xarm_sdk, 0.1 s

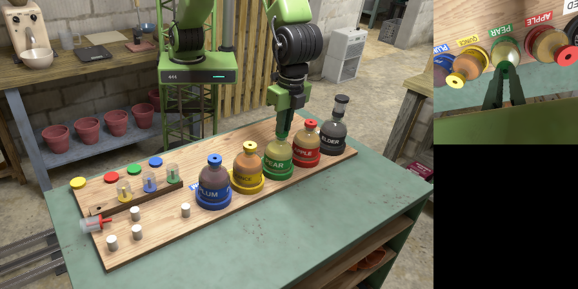R 815 267 148, 0 -1 -100, -49 87 -1, 13. Base. Camera 1564 29 638, -82 6 -58, 6 100 2
arm.set_servo_cartesian([815.4, 266.5, 148.0, -179.7, 0.0, -150.9])
arm.set_gripper_position(106)
base.move(0.0, 0.0, 0.0)

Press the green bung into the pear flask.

arm.set_servo_cartesian([815.5, 266.5, 134.0, -179.7, -0.1, -150.8])
base.move(-0.1, 0.2, 0.0)
